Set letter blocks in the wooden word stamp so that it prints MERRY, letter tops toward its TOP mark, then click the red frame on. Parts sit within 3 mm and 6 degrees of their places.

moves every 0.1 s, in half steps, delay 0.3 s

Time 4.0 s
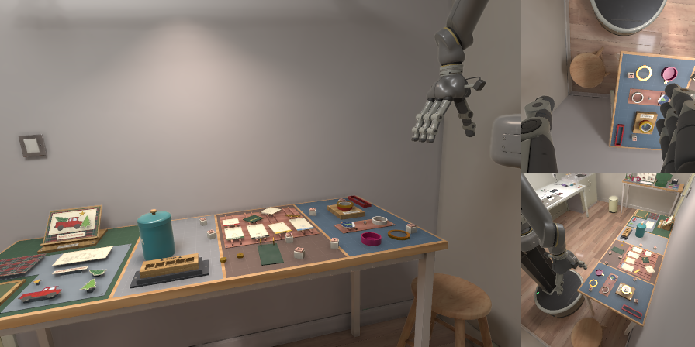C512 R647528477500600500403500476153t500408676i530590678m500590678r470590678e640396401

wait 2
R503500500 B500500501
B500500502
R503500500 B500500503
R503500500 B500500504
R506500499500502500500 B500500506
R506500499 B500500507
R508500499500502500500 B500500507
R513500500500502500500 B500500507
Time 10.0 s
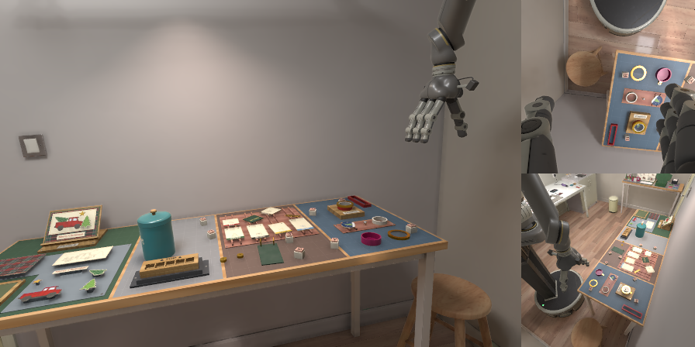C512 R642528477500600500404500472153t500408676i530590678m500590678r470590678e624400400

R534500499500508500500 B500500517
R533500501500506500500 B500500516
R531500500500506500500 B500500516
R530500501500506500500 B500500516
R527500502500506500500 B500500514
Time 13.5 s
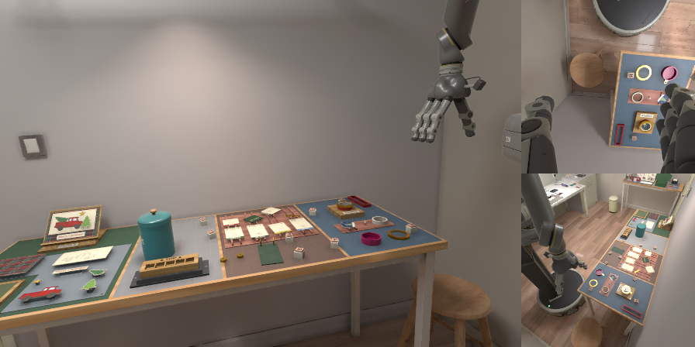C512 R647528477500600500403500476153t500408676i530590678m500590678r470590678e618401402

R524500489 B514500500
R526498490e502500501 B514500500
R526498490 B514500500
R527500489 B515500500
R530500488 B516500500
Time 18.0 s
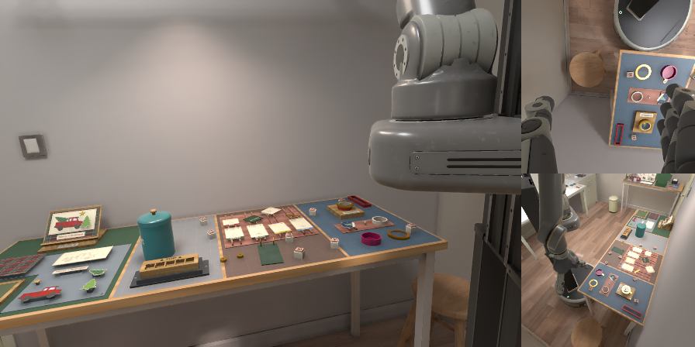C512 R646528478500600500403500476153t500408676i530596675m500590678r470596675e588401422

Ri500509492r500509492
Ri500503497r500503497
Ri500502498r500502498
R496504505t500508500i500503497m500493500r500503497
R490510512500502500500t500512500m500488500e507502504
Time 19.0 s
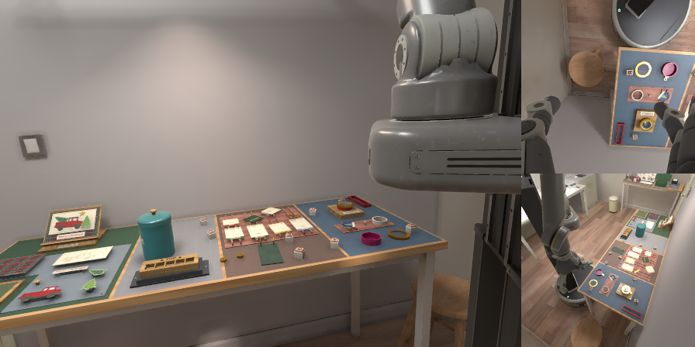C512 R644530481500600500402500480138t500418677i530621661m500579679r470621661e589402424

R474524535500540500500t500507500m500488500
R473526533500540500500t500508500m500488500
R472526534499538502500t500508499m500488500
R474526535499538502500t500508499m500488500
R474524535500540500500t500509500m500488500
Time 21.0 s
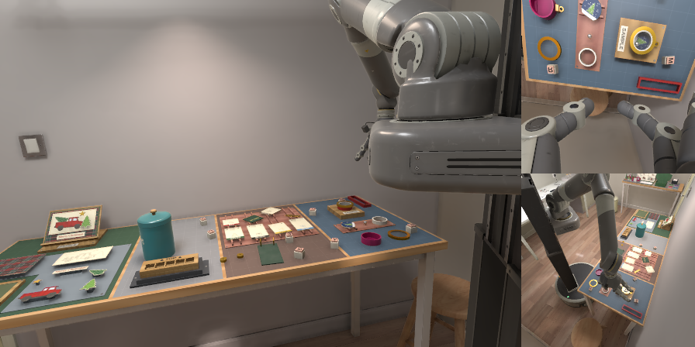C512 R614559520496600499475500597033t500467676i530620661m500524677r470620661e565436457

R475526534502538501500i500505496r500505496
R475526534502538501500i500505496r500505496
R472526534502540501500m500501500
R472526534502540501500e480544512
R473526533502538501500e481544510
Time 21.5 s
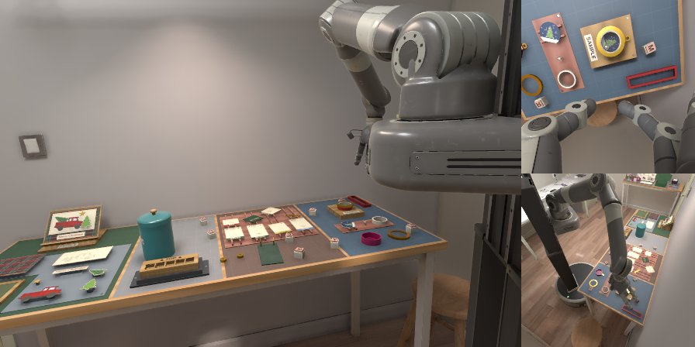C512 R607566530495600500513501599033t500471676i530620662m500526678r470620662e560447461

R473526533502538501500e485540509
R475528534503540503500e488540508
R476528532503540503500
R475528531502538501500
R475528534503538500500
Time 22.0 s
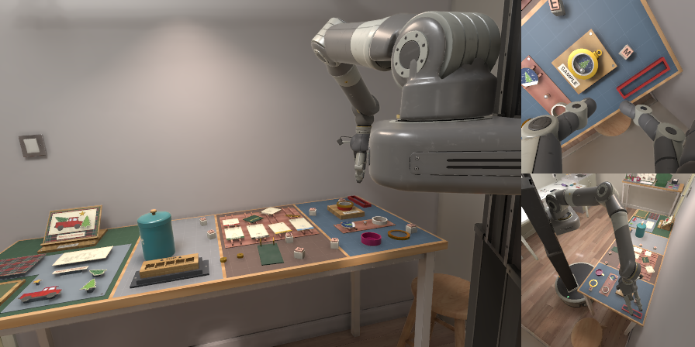C512 R599574539494600502550501587034t500470676i530625657m500527678r470625657e555459464

R473530533503540500500
R475530531502540501500
R475532531502538501500
R478536531503530500500
R481536526503518500500
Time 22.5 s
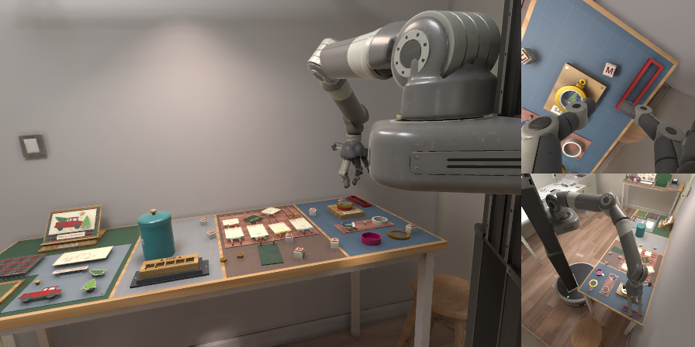C512 R592582549495600506579500561034t500470676i530625657m500527678r470625657e553472466

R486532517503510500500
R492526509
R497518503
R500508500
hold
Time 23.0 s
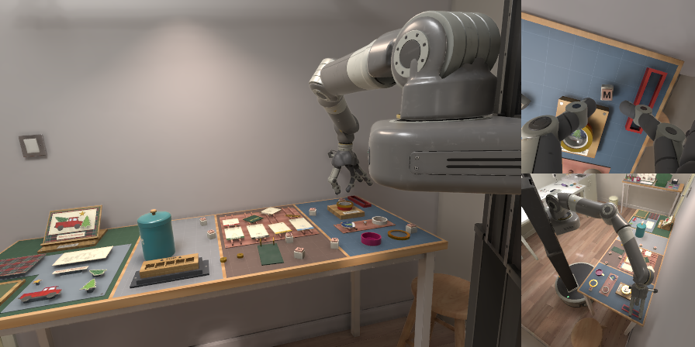C512 R587592556497600507592500540034t500470676i530625657m500527678r470625657e554485467

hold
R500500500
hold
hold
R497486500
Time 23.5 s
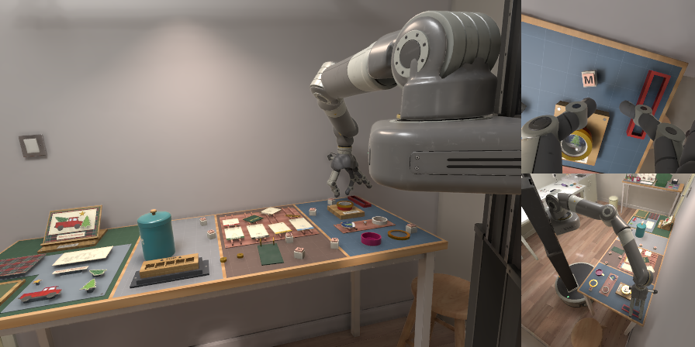C512 R586594557497600508592500540034t500470676i530625657m500527678r470625657e554485468

R493470502502500501500
R472472508510498503500e471474494
R446486518517496504500
R441508519520494504500
R455530515519494505500
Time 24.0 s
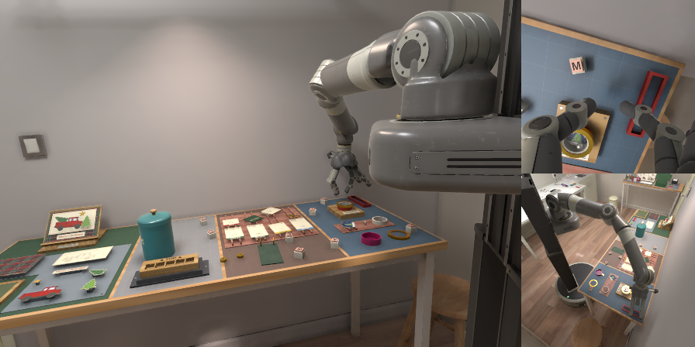C512 R586591557496600509592500540034t500470676i530625657m500527678r470625657e553483467

R475536508513496503500
R490534502506500502500
R496522502
hold
R501500498
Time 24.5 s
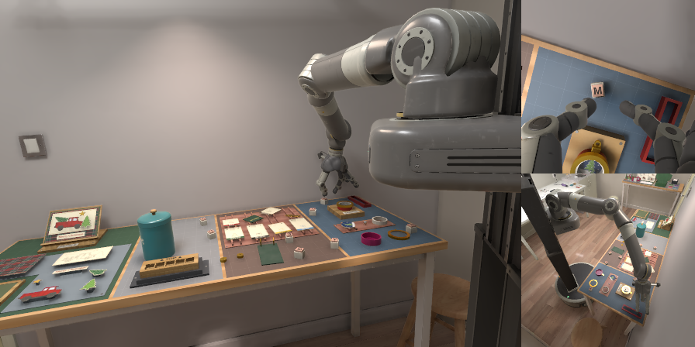C512 R573595561492597524590497544034t500470676i530625657m500527678r470625657e545481465

hold
hold
R499486502502500501500
R496466502503504503500
R483470505506510505500
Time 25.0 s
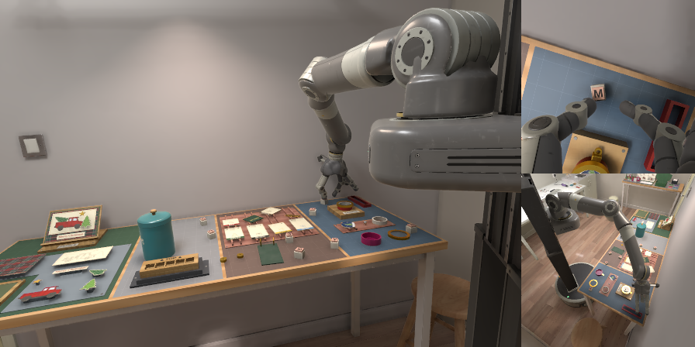C512 R573597561491597525590497544034t500470676i530625657m500527678r470625657e546482465

R470494509511514509500
R472520506509512508500
R486530504505506504500
R497524500e496524499
Re496512499
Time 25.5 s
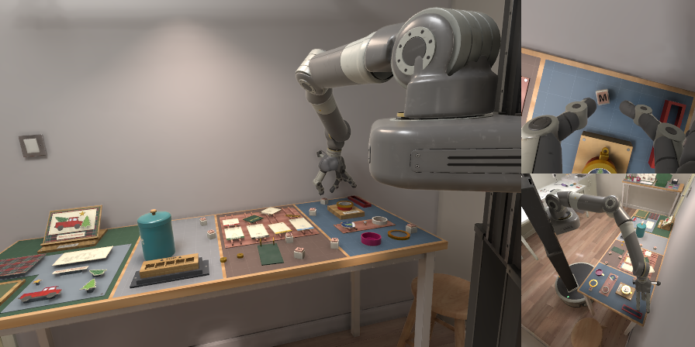C512 R570593563489595530593499538034t500470676i530625657m500527678r470625657e543477464

R501502498500502500500
R503498500
hold
R499506502
R500516500
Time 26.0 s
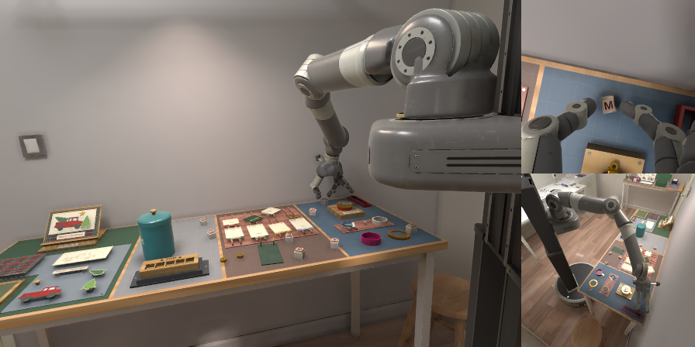C512 R568597563488594532594500534034t500470676i530625657m500527678r470625657e542480464

R503520500
R502518501t500502500m500498500
R500512500t500510500m500490500
R498508499t500512500m500488500
Rt500503499i500499501m500497499r500499501
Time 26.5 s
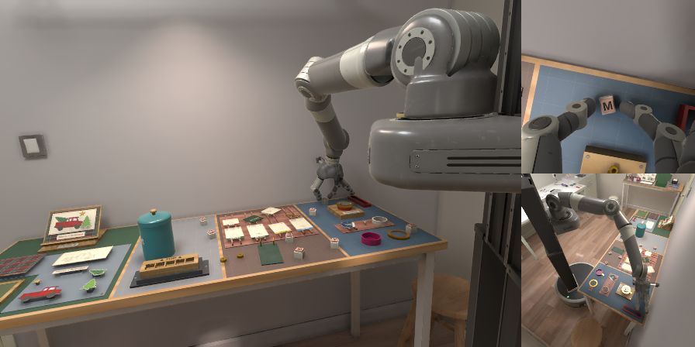C512 R568600563488594532594500534034t500470676i530625657m500527678r470625657e543483464

Rt500504498i500496504m500493497r500496504
R500502500t500505497i500493506m500491496r500493506
Rt500506498i500491507r500491507
Ri500490508r500490508
Ri500494505r500494505
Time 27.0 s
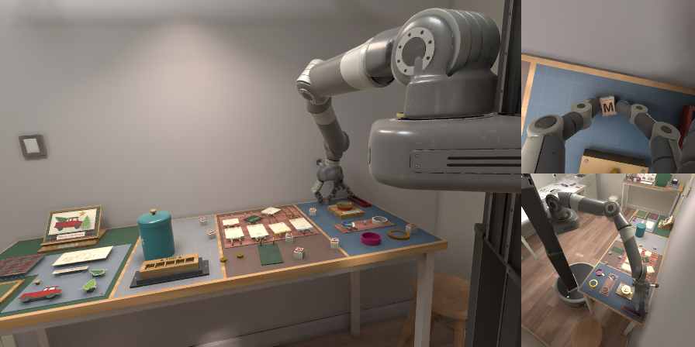C512 R568602563488594532594500534021t500477676i530624658m500521678r470624658e543484464

Ri500497502r500497502
R498486499i500498501r500498501
R497466497i500498501r500498501
R484448485500502500500i500497502r500497502
R468440463i500495503r500495503
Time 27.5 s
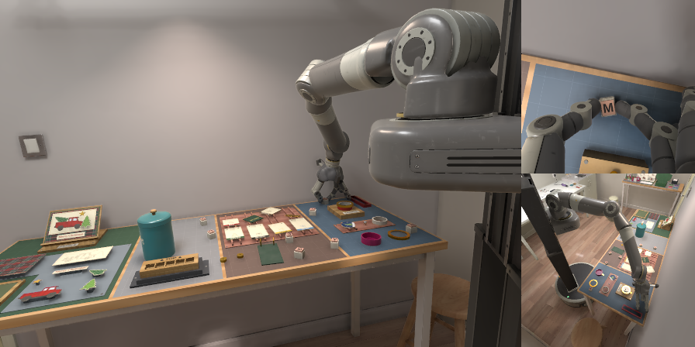C512 R568603563488594532594500534020t500478675i530609669m500520677r470609669e544484465

R449446445500504500500
R435462431500506500500
R428480423498506499500e424454448
R427490422498506499500i500498501r500498501
R425496421498506499500
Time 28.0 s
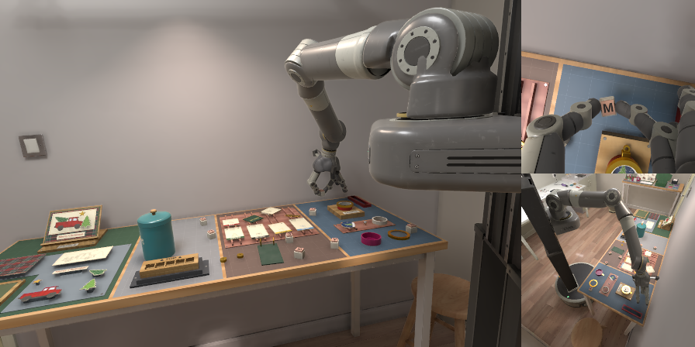C512 R560589554489593534595500532020t500478675i530604673m500520677r470604673e530465457

R427496422497506500500
R427498422497506500500i500498501r500498501
R425498424498506499500
R425498424498506499500
R427498422500506500500
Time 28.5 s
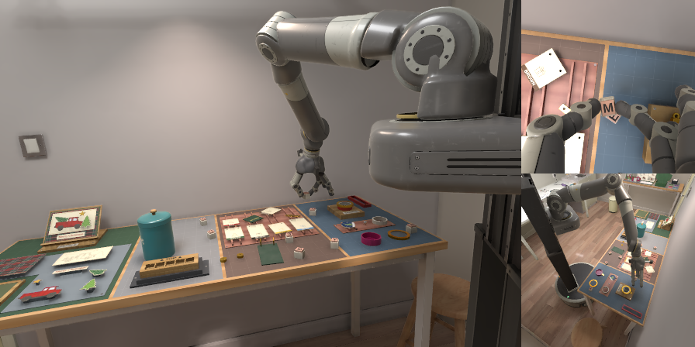C512 R541586535491594534596500526020t500478675i530602673m500520677r470602673e515457444

R428498423500506500500i500498501r500498501e453482428
R428498423498506499500e456486428
R425498424497506500500e461484427
R425498424499506502500e467484427
R428498423500506500500
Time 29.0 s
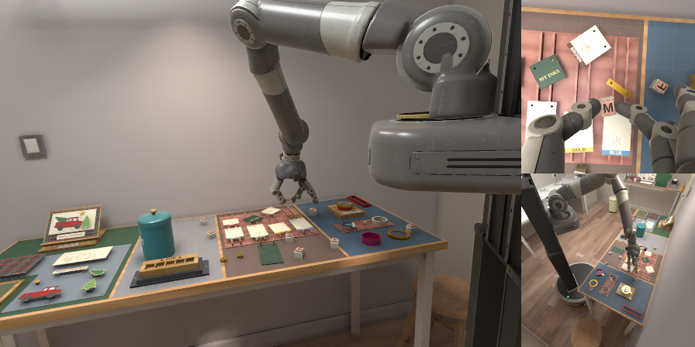C512 R521585513493594534598500520020t500478675i530600674m500520677r470600674e501450425

R428498423500506500500
R427496425500506500500
R428498423498506499500
R427498422498506499500
R428498423500506500500
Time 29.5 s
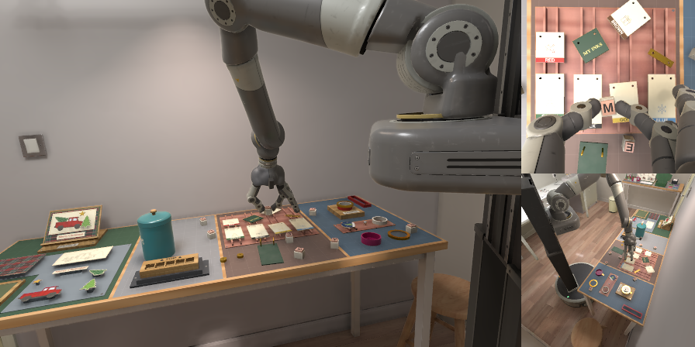C512 R500585492495594535599500514020t500478675i530599675m500520677r470599675e492445404

R427498425500506500500
R427498425500506500500
R427498422500506500500
R428498423500506500500
R425498424500506500500
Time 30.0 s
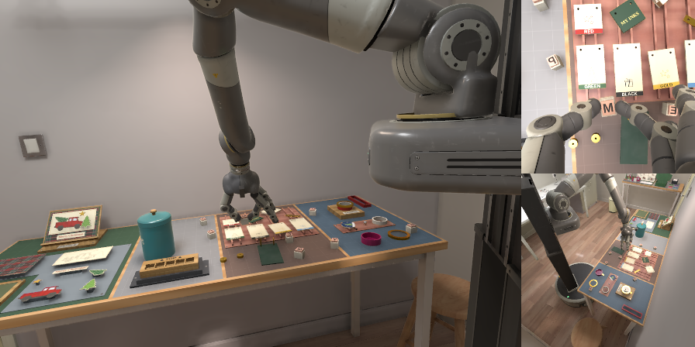C512 R478584468498594534600499508020t500478675i530599675m500520677r470599675e485448374

R427500425500506500500
R429504426499506502500
R432508429499506502500
R441514439500504500500
R452522451
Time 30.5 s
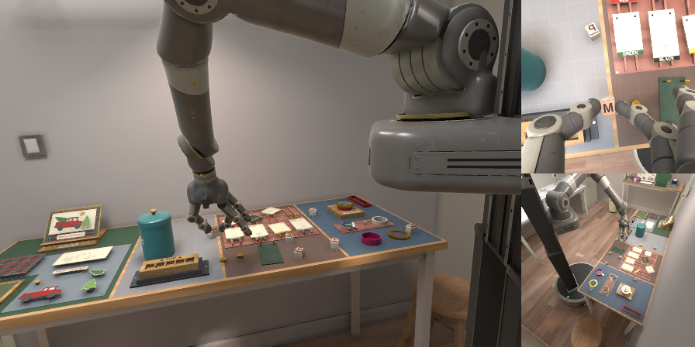C512 R459583449500594535600499503020t500478675i530599675m500520677r470599675e484456353

R471528469
R487530487
R497520497
hold
R500500500
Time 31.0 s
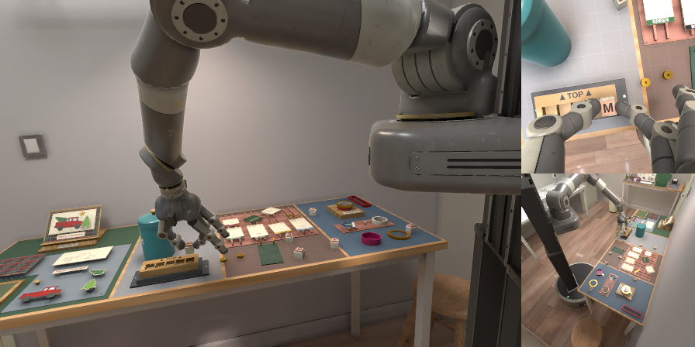C512 R445588434501594535600499499020t500478675i530599675m500520677r470599675e485467340

hold
hold
R500502503497500500500
R502504504496500502500
R500506503496500502500
R500506500
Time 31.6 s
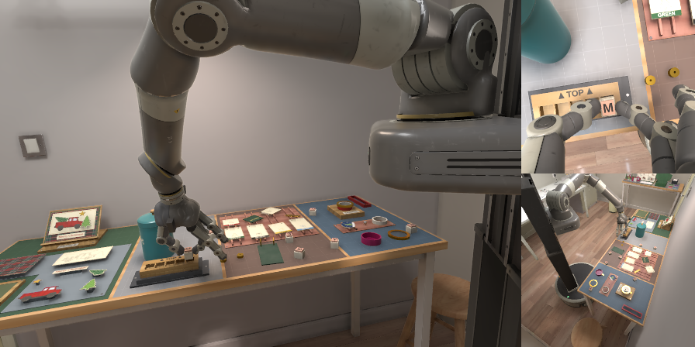C512 R444591433501594534600500500020t500478675i530599675m500520677r470599675e485468341

R501508498
R503510500
R500510500
R500510500
R500506500
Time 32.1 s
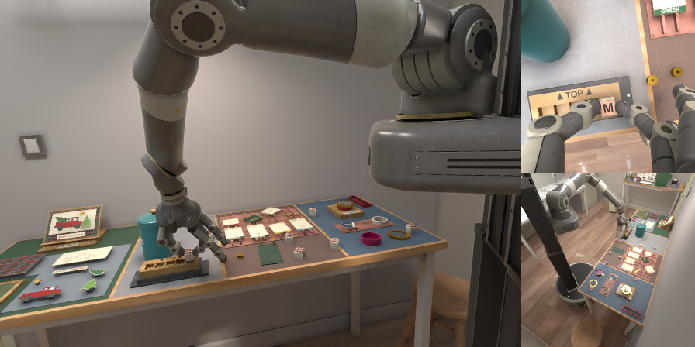C512 R444593434500595532600500500020t500478675i530599675m500520677r470599675e484468343

R500504500
hold
hold
Ri500499500m500493498r500499500
Rt500502499m500497499
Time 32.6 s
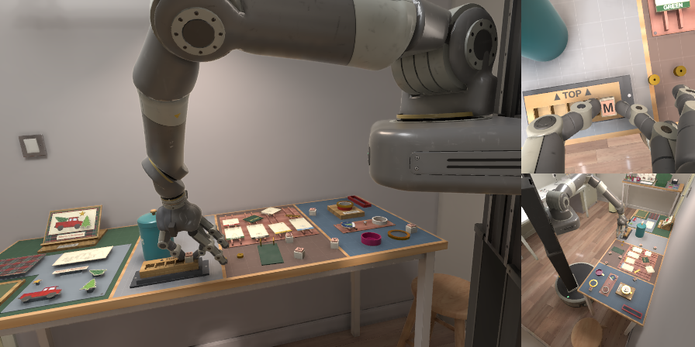C512 R444595434500595532600500500019t500478675i530599675m500520677r470599675e484470343

Rt500499500i500501500m500501500r500501500
Rt500498500i500501500m500502500r500501500
Rt500497500m500503500
Rt500498500
hold
R503486503t500499500m500503501
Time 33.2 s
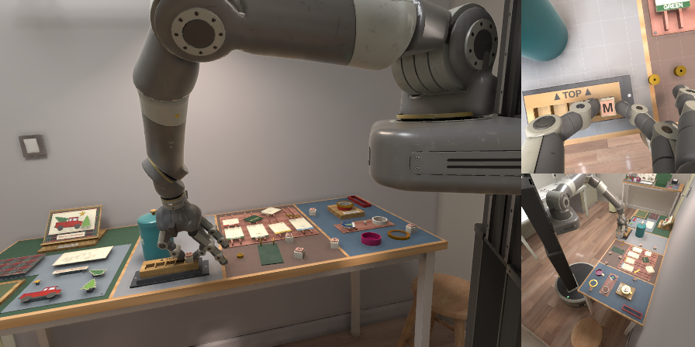C512 R444595433500595532600500500022t500476676i530599675m500521677r470600675e484470343

R506468502m500503501
R532462508500502500500t500499500i500510494r500510494e508470494
R564470516498506499500t500498500i500514491m500502500r500514491
R586482521496512499500t500497500i500515491m500503500r500515491
R598490526496518499500i500514490r500514490
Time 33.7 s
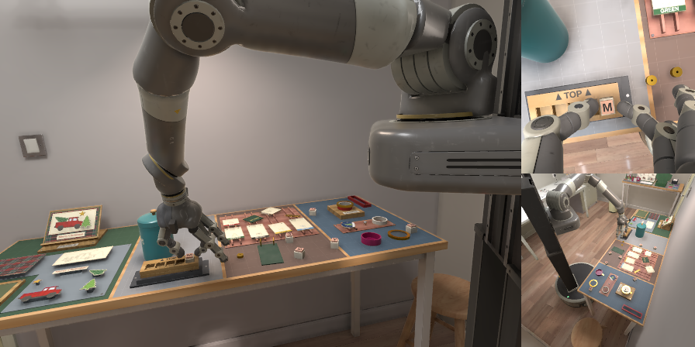C512 R445592434500595532600500500027t500474676i530599675m500524678r470599675e484467343

R602498527496522499500i500512490r500512491
R601500525494522501500r500508493
R601500525493522499500i500505495r500505496
R602502527493524499500r500503497
R602502527494524501500
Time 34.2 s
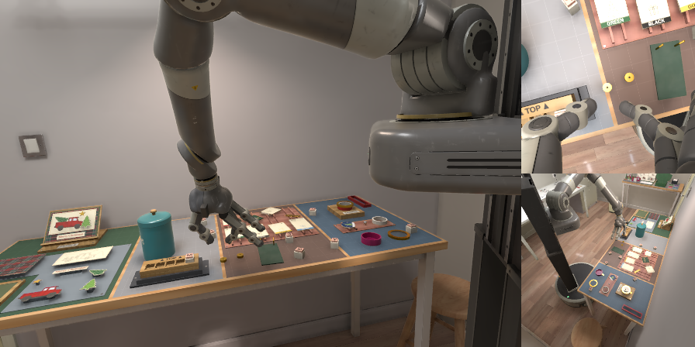C512 R468587440504596529599500486033t500471676i530619662m500527678r470620661e486456347

R601502525494522501500
R601502525494522501500e498488563
R601500525494522501500e499494564
R602500527494522501500e500496570
R602502527495524503500e502500577
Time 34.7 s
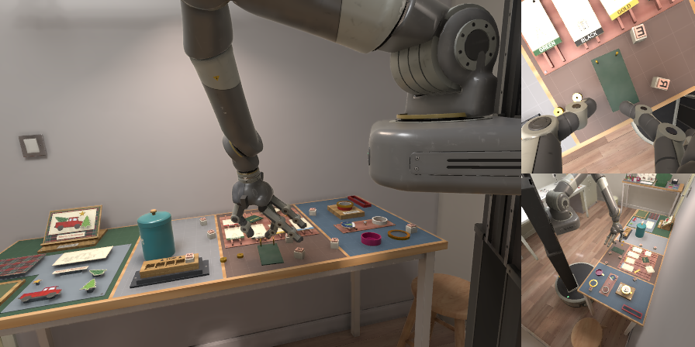C512 R497587446508597522594500465033t500471676i530624657m500527678r470624657e485448364

R602502527495524503500e504504581
R602502527496522502500e509506584
R602502524496522502500e513508588
R602502524495522503500e518512592
R602502527495522503500
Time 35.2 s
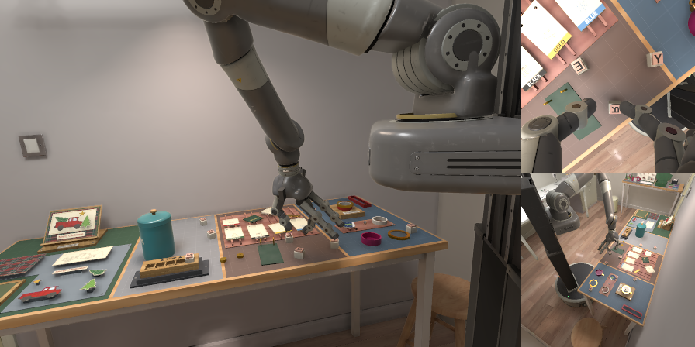C512 R525588453510598515584500445033t500471676i530624657m500527678r470625657e486448384

R602502527496522502500
R603500525496522502500
R602500524495522503500
R601502525496522505500
R602502527496524505500
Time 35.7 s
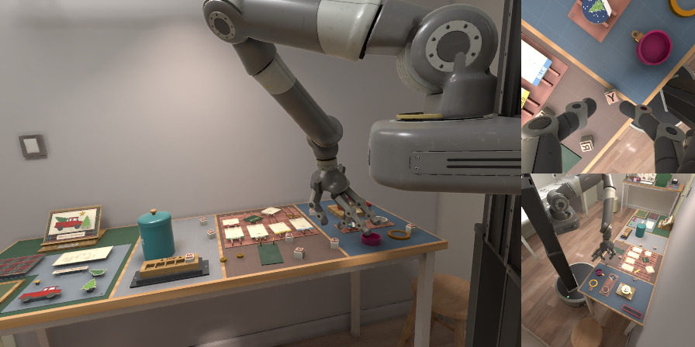C512 R554589460509599509570500429033t500471676i530624657m500527678r470625657e492451410

R603502525496524505500
R601500525497522503500
R602502524497522503500
R602504524499522504500
R601506525499520504500
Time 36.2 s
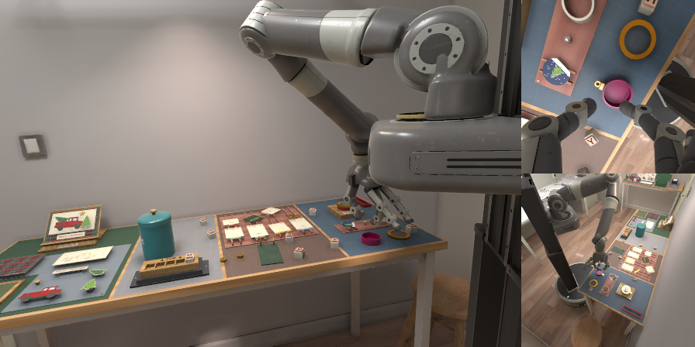C512 R586589468505600502551499414033t500471676i530624657m500527678r470625657e514456442

R598508526497520503500
R586514521497516503500
R570522516500508503500
R545528511502504501500
R522530505
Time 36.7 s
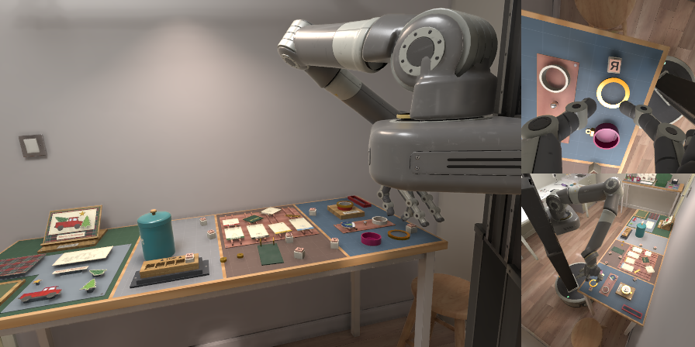C512 R611591474502600499534499406033t500471676i530624657m500527678r470625657e533461457

R504520501
R500506500
R500500500
hold
hold
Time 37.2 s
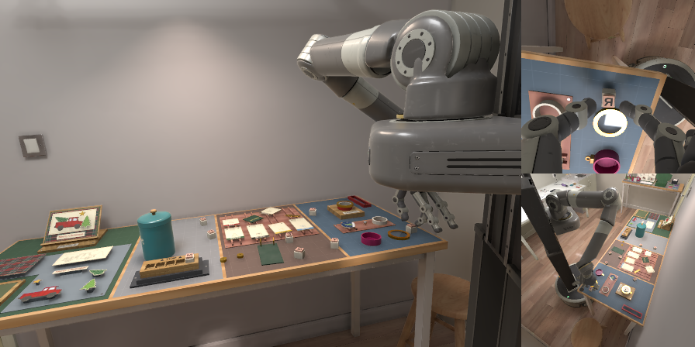C512 R622597476500600499530499405033t500471676i530624657m500527678r470625657e545468464

R498506499
R500514497501502498500
R501518498
R500518500t500501500m500499500
R500514500t500510500m500491500
R498508499t500512500m500489500
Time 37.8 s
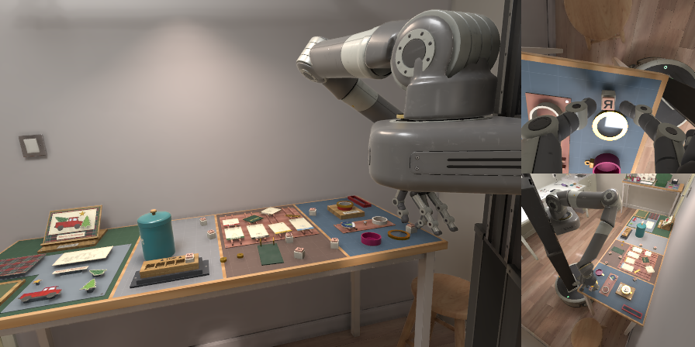C512 R622600476501600500529499404033t500471676i530624657m500527678r470625657e544469464

Rt500508500m500493500
Rt500502499i500499502m500496499r500498502
Rt500504498i500496504m500492497r500493506
Ri500493506r500493506
R501500498502500501500t500507498i500493506m500490497r500492506
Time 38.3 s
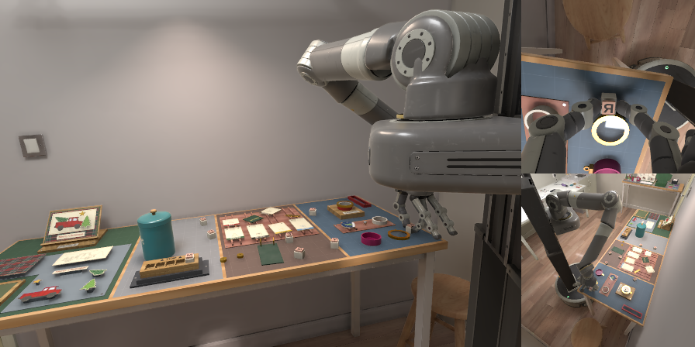C512 R622602476501600500529499404020t500478676i530624657m500521679r470625657e545471464

Ri500492506r500492506
R500500500i500492506m500491497r500492506
Rt500506498i500492506r500492505
R500486500i500492505r500492505
R498464499i500492505r500492505
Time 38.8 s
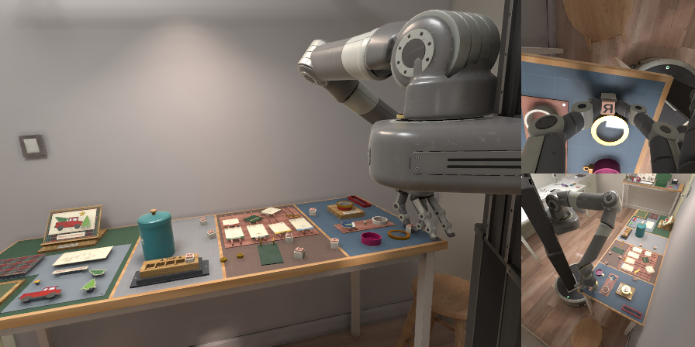C512 R622602476500600500529500404018t500478676i530615665m500520678r470614666e545471464

R477448494500496500500i500493504r500492505e468462482
R448442488500492500500i500493504r500492504
R424450482498486499500
R407466478498480499500
R398480476500478500500i500497501r500497501
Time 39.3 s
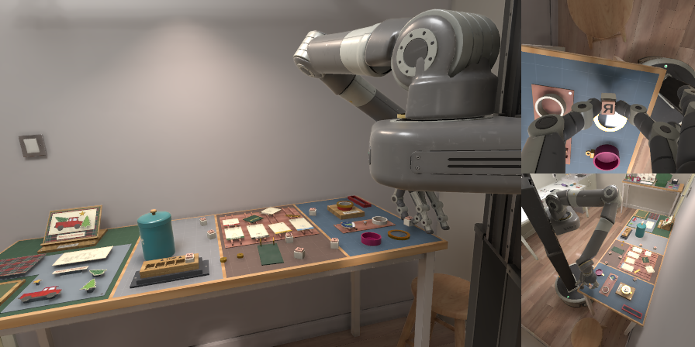C512 R618594475501600501531500405018t500478676i530604672m500520678r470602673e542466462

R395490476499476502500
R397494475499474502500i500497501r500498501
R395498474499476502500i500497501
R395498474497476500500
R395498476500476500500
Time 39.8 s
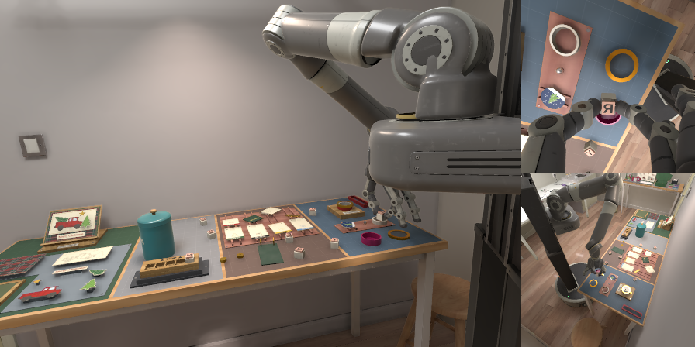C512 R591586469501600501550500413018t500478676i530598675m500520678r470595676e521454448

R395498476500474500500
R395498474499474502500
R394498475499476502500
R397498475500476500500
R395496476500476500500
